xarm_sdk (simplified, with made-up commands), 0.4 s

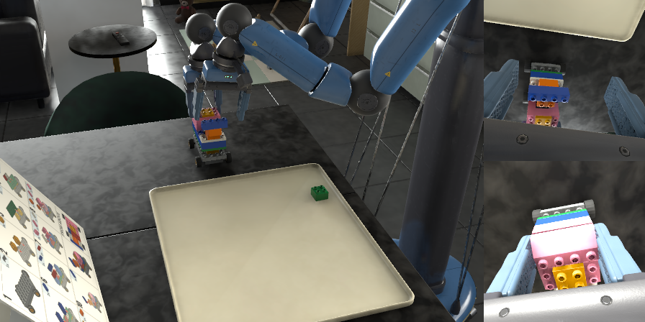R 508 -186 861, 0 0 -100, -100 0 0, 63. L 510 3 945, 16 -8 -98, 99 1 16, 94. Base. Camera 747 1131 1542, -21 -82 -53, -97 26 -1
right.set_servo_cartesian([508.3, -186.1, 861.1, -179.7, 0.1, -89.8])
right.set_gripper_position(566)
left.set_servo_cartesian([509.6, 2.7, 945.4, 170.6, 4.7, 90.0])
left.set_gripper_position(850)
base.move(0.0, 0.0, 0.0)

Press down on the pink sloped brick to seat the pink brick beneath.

right.set_servo_cartesian([508.7, -187.1, 858.8, -180.4, -0.2, -89.8])
right.set_gripper_position(476)
left.set_servo_cartesian([511.3, 1.9, 945.4, 170.7, 4.7, 90.1])
base.move(0.0, -0.1, 0.0)
